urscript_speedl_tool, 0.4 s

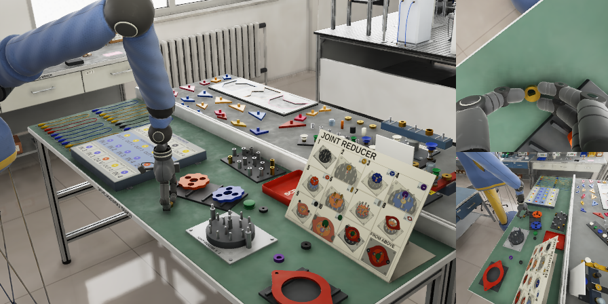R -251 899 1575, 0 100 -1, -1 1 100, 20, tips 0 -24 158, 15 19 160, -15 20 160. Base. Camera 905, -2 41 91, 100 6 0

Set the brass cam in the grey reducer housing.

speedl(in_tool([0.000, 0.002, -0.013, 0.00, 0.00, 0.00]), a=5)
rq_move(247)
set_thumb([0.000, 0.001, 0.002])
set_index([0.000, -0.001, 0.003])
set_middle([0.000, -0.001, 0.003])
set_base([0.000, 0.000, 0.000])
